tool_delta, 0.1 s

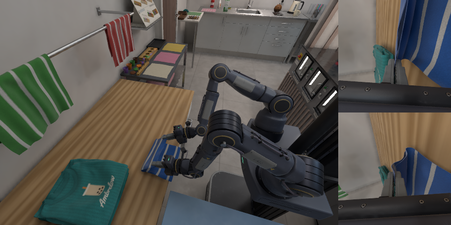R -24 747 558, -93 38 2, 37 92 -11, 3. L -73 747 391, -88 38 26, 37 92 -11, 3. Base. Camera 1650, 0 69 72, 100 0 0

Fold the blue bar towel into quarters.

R493522485496500501497 L498521485495500500497 B500500500
